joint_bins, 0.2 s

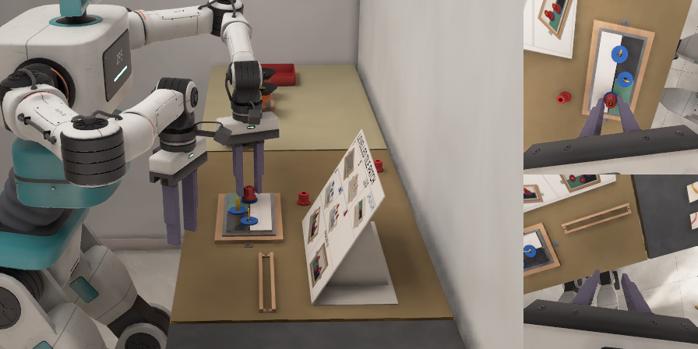R joints 94 58 -93 139 -88 88 -79, 295 -198 112, 0 0 -100, -33 -95 0, 51. L joints 91 41 -103 118 -95 78 -167, 380 147 48, 0 0 -100, -91 -42 0, 31. Torso joints 271. Base. Camera 578 -1612 822, -9 92 -39, 100 9 -1

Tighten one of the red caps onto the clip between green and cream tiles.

128 128 128 128 128 128 128 101 129 127 127 128 128 128 159 62 128 128 128 128
